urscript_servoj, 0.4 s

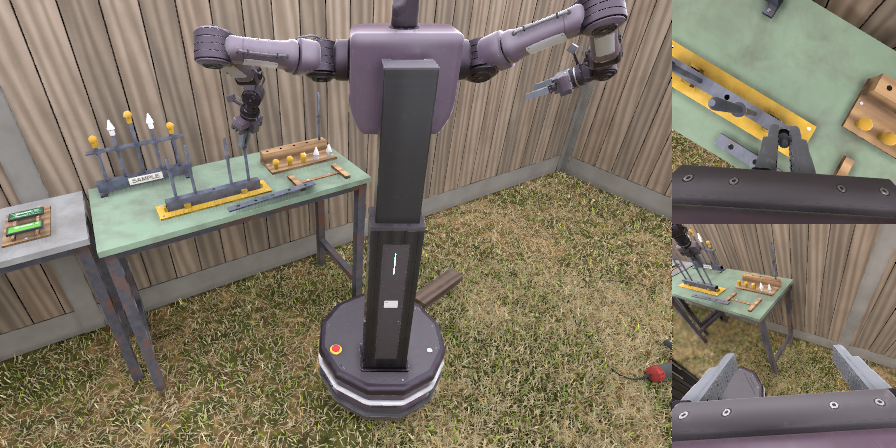R joints 46 136 -82 107 -8 77 -127, 265 -485 1184, 45 74 -50, 86 -52 0, 110. L joints 61 116 -89 125 -52 -25 -27, 284 536 987, 22 33 -92, 83 -55 0, 11. Torso joints 830. Base. Camera -1188 164 1615, 83 1 -56, 1 -100 0
servoj([0.7983, 2.3717, -1.4359, 1.8621, -0.1406, 1.3512, -2.2128]) # right
rq_move(0) # right
servoj([1.0692, 2.0159, -1.5454, 2.1867, -0.9140, -0.4314, -0.4741]) # left
rq_move(229) # left
set_torso([0.830])
set_base([0.000, 0.000, 0.0000])

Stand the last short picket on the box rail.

servoj([1.0381, 1.9776, -1.6004, 2.1558, -0.8300, -0.4643, -0.4935]) # left
rq_move(254) # left
